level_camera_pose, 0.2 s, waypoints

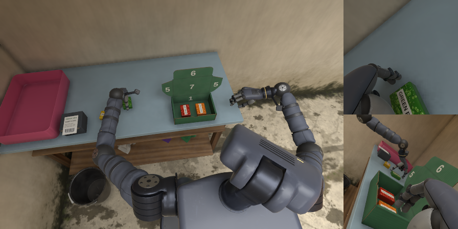R 331 834 570, -50 87 3, -87 -50 5, 41, tips 15 19 125, 23 75 126, 6 75 126, -9 40 66, -21 39 59. L -302 934 678, 0 100 0, 22 0 -98, 96, tips 15 12 123, 24 -106 124, 6 -106 126, -10 -40 66, -21 -39 59. Base. Camera 972, -2 85 52, 100 2 0
R583708393450587503413450505041t500500500i500500500m500500500r500500500l500500500 L425733419500600500522500402096t500500500i500500500m500500500r500500500l500500500 B500500500

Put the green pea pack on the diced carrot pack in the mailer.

Ri500499500 L424737419500600500522500402096
